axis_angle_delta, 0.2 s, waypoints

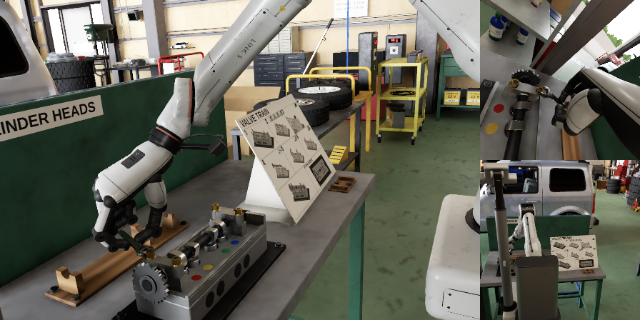R 679 226 108, 13 3 -99, 40 91 8, 0, tips 25 52 154, 26 82 156, 9 64 89, -14 62 79, -31 59 72. Base. Camera 151 724 476, 48 -83 -29, -87 -48 -6

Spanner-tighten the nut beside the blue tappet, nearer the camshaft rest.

position: 0.7 -0.1 0.1; rotation: -0.13 0.42 0.90 0.2; gripper: 0.1; thumb: 0.1 0.9 -0.4; index: 0.2 -1.2 -0.6; middle: 0.0 0.0 0.0; ring: 0.0 0.0 0.0; little: 0.1 0.0 0.0
base: 0.0 0.0 0.0
